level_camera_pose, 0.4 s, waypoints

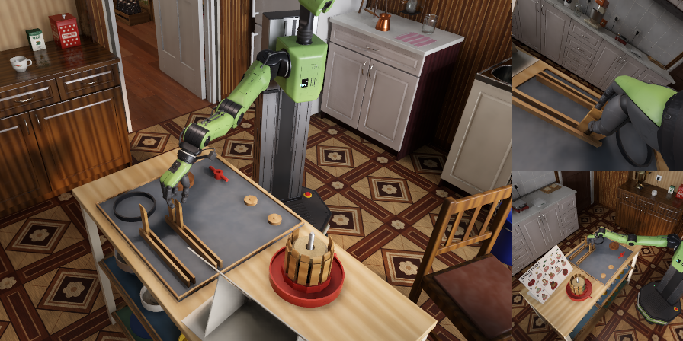R -218 953 1110, 5 99 -10, -75 -3 -66, 15, tips 15 26 124, 16 68 125, 7 44 74, -10 40 66. Base. Camera 1093, 2 59 80, 100 -3 0
R445738527505599490425497434015t500500500i500500500m500500500r500500500 B500500500

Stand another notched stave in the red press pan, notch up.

R446741527505599490425497434015m500501500
